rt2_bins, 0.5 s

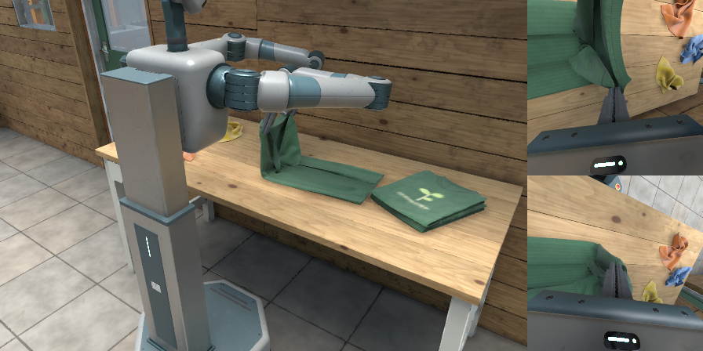R 419 -54 1018, -3 41 -91, -6 91 41, 2. L 656 -34 1019, -2 40 -91, -7 91 41, 2. Base. Camera -836 -996 1648, 70 54 -47, 59 -80 -3

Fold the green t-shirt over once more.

0 128 131 128 127 128 128 252 128 130 128 127 128 128 255 129 115 128
